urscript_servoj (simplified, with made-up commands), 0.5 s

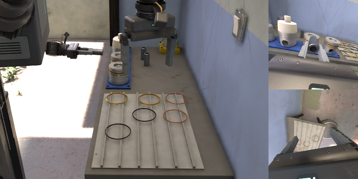R joints 149 52 -137 120 -77 30 -138, 417 -402 409, 0 0 -100, -97 -26 0, 110. L joints -19 70 -73 99 82 15 -120, 305 484 113, 98 -20 -5, -20 -98 -1, 33. Torso joints 828. Base. Camera 259 -1056 700, 16 87 -47, 98 -18 2
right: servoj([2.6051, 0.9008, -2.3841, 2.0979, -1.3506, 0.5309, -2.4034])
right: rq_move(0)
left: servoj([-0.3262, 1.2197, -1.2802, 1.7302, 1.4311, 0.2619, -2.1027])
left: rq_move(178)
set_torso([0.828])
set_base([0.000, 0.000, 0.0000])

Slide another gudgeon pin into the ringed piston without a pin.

right: servoj([2.6050, 0.9022, -2.3843, 2.0997, -1.3502, 0.5294, -2.4024])
left: servoj([-0.3697, 0.8995, -0.9231, 1.3484, 1.2190, 0.4642, -2.0121])
left: rq_move(214)
set_base([0.000, 0.000, -0.0001])
